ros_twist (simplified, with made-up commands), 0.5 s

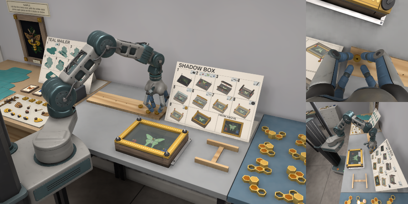R 640 20 55, 0 0 -100, 26 97 0, 36, tips 0 -28 157, 28 0 158, 0 28 158, -28 0 157. Base. Camera -345 -940 846, 62 62 -48, 69 -72 -4

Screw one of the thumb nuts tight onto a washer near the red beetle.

twist: {linear: {x: 0.000, y: 0.000, z: -0.035}, angular: {x: 0.00, y: 0.00, z: 0.00}}
gripper: {position: 0.036}
thumb: {thumb_x: 0.000, thumb_y: 0.000, thumb_z: 0.000}
index: {index_x: 0.000, index_y: 0.000, index_z: 0.000}
middle: {middle_x: 0.000, middle_y: 0.000, middle_z: 0.000}
ring: {ring_x: 0.000, ring_y: 0.000, ring_z: 0.000}
cmd_vel: {linear: {x: 0.000, y: 0.000}, angular: {z: 0.000}}
